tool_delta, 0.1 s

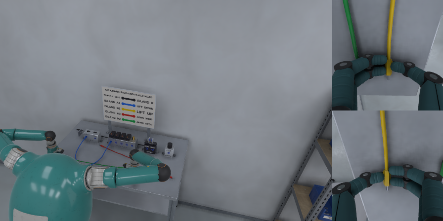R -118 1258 1125, 0 100 0, 22 0 97, 8, tips 0 -14 129, 12 10 130, -12 11 130. L -702 1256 1257, 0 100 -1, -23 -1 -97, 6, tips 0 14 129, 12 -9 130, -12 -10 130. Base. Camera 1258, 4 52 85, 100 -8 0

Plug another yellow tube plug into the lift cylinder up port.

R500501494500501498492t500502499i500498499m500497499 L500499494500500501494t500485491i500512492m500512493 B500500500
